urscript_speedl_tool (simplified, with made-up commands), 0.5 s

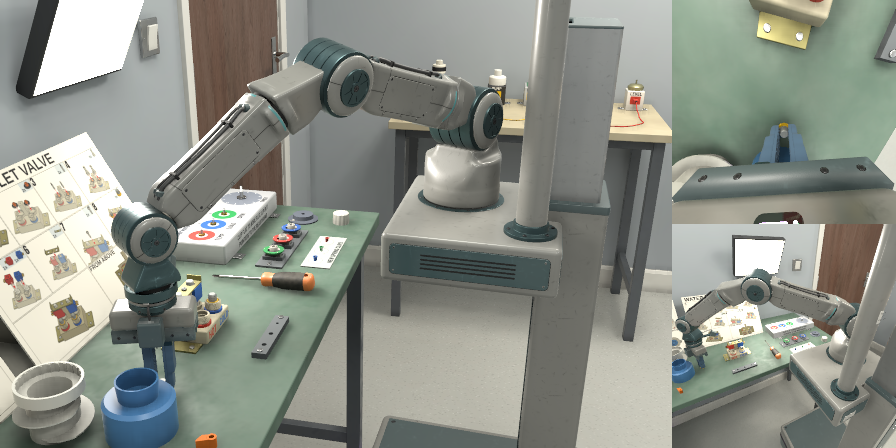R -249 579 881, 1 100 0, 100 -1 8, 12. Base. Camera 603, 0 36 93, 100 0 0

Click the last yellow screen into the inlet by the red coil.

speedl(in_tool([0.019, 0.008, -0.131, 0.00, 0.00, -0.25]), a=5)
rq_move(255)
set_base([0.000, 0.000, 0.000])
